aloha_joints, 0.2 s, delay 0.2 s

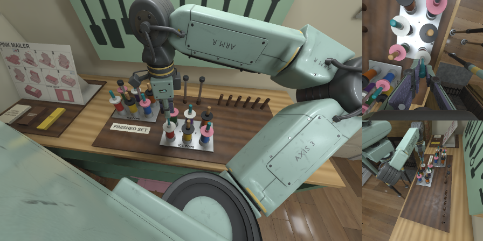R joints 33 115 -57 126 -51 99 -18, 453 198 208, 0 -1 -100, -86 -52 0, 11. Torso joints 612. Base. Head 26 52. Camera 223 33 515, 55 27 -79, 44 -90 0
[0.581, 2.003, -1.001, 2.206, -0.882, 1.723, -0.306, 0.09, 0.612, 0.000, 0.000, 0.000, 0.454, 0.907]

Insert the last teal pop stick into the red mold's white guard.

[0.585, 1.952, -1.097, 2.303, -0.973, 1.641, -0.282, 0.00, 0.613, 0.000, 0.000, 0.000, 0.453, 0.907]
